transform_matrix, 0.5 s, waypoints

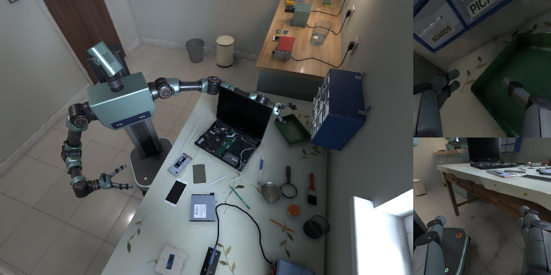R 368 -143 735, -4 96 -28, 100 6 5, 126, tips 0 -75 146, 12 74 147, -12 74 147. L 460 935 817, 50 76 -42, 55 -65 -53, 76, tips 0 45 145, 12 -48 146, -12 -48 147. Camera 1062 112 1804, -56 21 -80, 42 91 -5
right matrix: -0.063 0.997 -0.041 0.368 0.278 0.057 0.959 -0.143 0.959 0.049 -0.281 0.735; gripper: 0.126; thumb: 0.000 -0.075 0.146; index: 0.012 0.074 0.147; middle: -0.012 0.074 0.147
left matrix: 0.674 0.546 0.498 0.460 -0.032 -0.653 0.757 0.935 0.738 -0.526 -0.423 0.817; gripper: 0.076; thumb: 0.000 0.045 0.145; index: 0.012 -0.048 0.146; middle: -0.012 -0.048 0.147

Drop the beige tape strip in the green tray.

right matrix: -0.063 0.997 -0.041 0.368 0.277 0.057 0.959 -0.143 0.959 0.049 -0.280 0.735
left matrix: 0.672 0.557 0.487 0.455 -0.006 -0.654 0.756 0.937 0.740 -0.511 -0.437 0.809; gripper: 0.080; thumb: 0.000 0.049 0.145; middle: -0.012 -0.048 0.146
